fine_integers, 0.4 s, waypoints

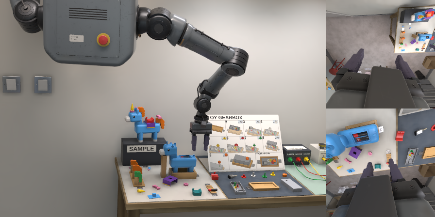R 291 -459 173, -8 -2 -100, 23 -97 0, 47. L 320 108 591, 0 0 -100, 0 -100 0, 94. Base. Camera -1589 -298 838, 97 1 -25, 3 -100 6
29073,-45942,17312,31071,3659,-1284,4706,31959,10766,59125,31402,0,-30,9400,0,0,0

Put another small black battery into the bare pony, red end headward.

20525,-51454,13196,31162,3854,-57,6050,32026,10794,59118,31423,3,-8,9400,4,4,5
